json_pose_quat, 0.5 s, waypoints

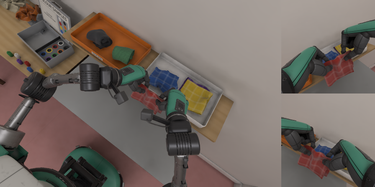R 559 -121 483, 18 39 -90, 96 12 25, 0, tips 19 35 124, 17 49 125, 6 45 63, -10 43 56, -22 42 51. L 556 -50 479, 17 -40 -90, -96 14 -24, 0, tips 17 -39 124, 16 -57 126, 6 -45 63, -10 -43 56, -22 -42 51. Base. Camera 322 -132 978, 38 15 -91, 58 -81 11
{"right": {"position": [0.559, -0.121, 0.483], "rotation": [0.058, -0.627, -0.746, -0.216], "gripper": 0.000, "thumb": [0.019, 0.035, 0.124], "index": [0.017, 0.049, 0.125], "middle": [0.006, 0.045, 0.063], "ring": [-0.010, 0.043, 0.056], "little": [-0.022, 0.042, 0.051]}, "left": {"position": [0.556, -0.050, 0.479], "rotation": [0.064, 0.620, -0.752, 0.215], "gripper": 0.000, "thumb": [0.017, -0.039, 0.124], "index": [0.016, -0.057, 0.126], "middle": [0.006, -0.045, 0.063], "ring": [-0.010, -0.043, 0.056], "little": [-0.022, -0.042, 0.051]}, "base": [0.000, 0.000, 0.000]}

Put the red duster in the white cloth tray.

{"right": {"position": [0.539, -0.121, 0.454], "rotation": [0.061, -0.626, -0.748, -0.213], "thumb": [0.018, 0.064, 0.111], "index": [0.023, 0.020, 0.109], "little": [-0.021, 0.041, 0.052]}, "left": {"position": [0.536, -0.050, 0.449], "rotation": [0.067, 0.619, -0.753, 0.212], "thumb": [0.017, -0.052, 0.119], "index": [0.019, -0.041, 0.120], "middle": [0.006, -0.044, 0.063], "little": [-0.022, -0.042, 0.050]}}
